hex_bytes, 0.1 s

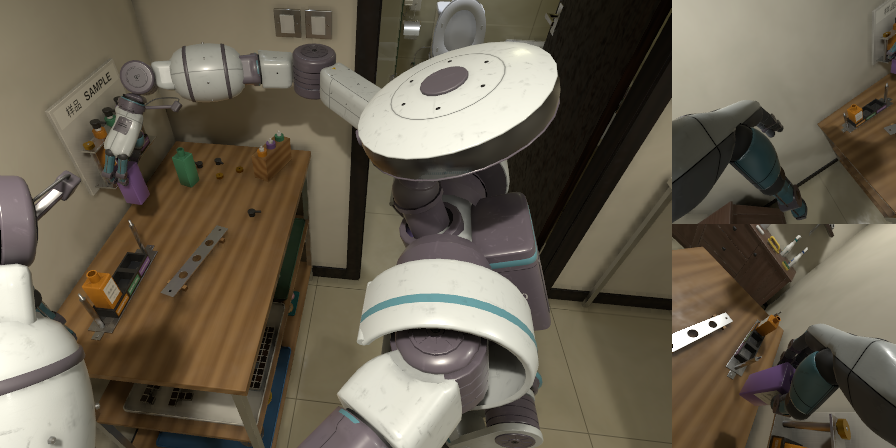R -566 690 894, -32 94 7, -20 1 -98, 45, tips 21 23 153, 34 88 154, 9 89 154. L -404 455 276, 0 100 0, 98 0 -20, 119, tips 22 14 152, 30 -130 154, 6 -130 154. Base. Camera 1761, 1 70 71, 100 -1 0

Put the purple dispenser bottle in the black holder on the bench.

80E8777B18737FE931BF5800800800800800800800800800800800800800800800000800800800800800800800800800800800800
